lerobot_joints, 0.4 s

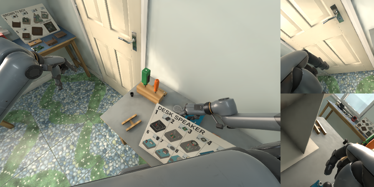R joints 7 93 -68 106 -2 22 44, 363 -336 72, 7 10 -99, 50 86 12, 5, tips 17 31 107, 25 61 109, 6 44 75, -13 40 66. L joints 21 57 -15 124 53 -80 25, 557 236 334, -1 0 -100, -94 34 1, 68, tips 17 12 122, 29 -101 125, 6 -44 75, -13 -40 66. Torso joints 768. Base. Head -11 54. Camera 121 -14 733, 57 -12 -81, -20 -98 0
{"right_j1.pos": 7.2, "right_j2.pos": 92.5, "right_j3.pos": -67.7, "right_j4.pos": 105.5, "right_j5.pos": -1.8, "right_j6.pos": 22.4, "right_j7.pos": 44.4, "right_grip.pos": 5, "right_thumb_x.pos": 17.2, "right_thumb_y.pos": 31.1, "right_thumb_z.pos": 107.2, "right_index_x.pos": 25.2, "right_index_y.pos": 60.9, "right_index_z.pos": 108.9, "right_middle_x.pos": 5.6, "right_middle_y.pos": 43.9, "right_middle_z.pos": 74.6, "right_ring_x.pos": -13.1, "right_ring_y.pos": 40.4, "right_ring_z.pos": 66.3, "left_j1.pos": 21.3, "left_j2.pos": 56.6, "left_j3.pos": -14.9, "left_j4.pos": 124.0, "left_j5.pos": 53.0, "left_j6.pos": -79.7, "left_j7.pos": 24.6, "left_grip.pos": 71, "left_thumb_x.pos": 17.1, "left_thumb_y.pos": 12.3, "left_thumb_z.pos": 122.0, "left_index_x.pos": 28.5, "left_index_y.pos": -100.8, "left_index_z.pos": 125.2, "left_middle_x.pos": 5.6, "left_middle_y.pos": -44.0, "left_middle_z.pos": 74.8, "left_ring_x.pos": -13.1, "left_ring_y.pos": -40.1, "left_ring_z.pos": 66.5, "t1.pos": 768.4, "forward.pos": 0.0, "left.pos": 0.0, "turn_left.pos": 0.0, "pan.pos": -11.4, "tilt.pos": 54.3}

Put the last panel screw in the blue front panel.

{"right_j1.pos": 12.8, "right_j2.pos": 92.5, "right_j3.pos": -70.2, "right_j4.pos": 104.6, "right_j5.pos": -3.9, "right_j6.pos": 21.2, "right_j7.pos": 51.6, "right_grip.pos": 6, "right_thumb_x.pos": 17.2, "right_thumb_y.pos": 30.2, "right_thumb_z.pos": 107.2, "right_index_x.pos": 25.2, "right_index_y.pos": 61.9, "right_index_z.pos": 108.9, "right_middle_x.pos": 5.6, "right_middle_y.pos": 43.9, "right_middle_z.pos": 74.3, "right_ring_x.pos": -13.2, "right_ring_y.pos": 40.4, "right_ring_z.pos": 66.4, "left_j1.pos": 21.4, "left_j2.pos": 56.6, "left_j3.pos": -15.0, "left_j4.pos": 123.8, "left_j5.pos": 53.0, "left_j6.pos": -79.7, "left_j7.pos": 24.6, "left_grip.pos": 71, "left_thumb_x.pos": 16.7, "left_thumb_y.pos": 12.3, "left_thumb_z.pos": 122.3, "left_index_x.pos": 28.8, "left_index_y.pos": -105.0, "left_index_z.pos": 123.5, "left_middle_x.pos": 5.6, "left_middle_y.pos": -44.0, "left_middle_z.pos": 74.9, "left_ring_x.pos": -13.4, "left_ring_y.pos": -40.8, "left_ring_z.pos": 65.7, "t1.pos": 768.4, "forward.pos": 0.0, "left.pos": 0.0, "turn_left.pos": 0.0, "pan.pos": -11.4, "tilt.pos": 54.3}
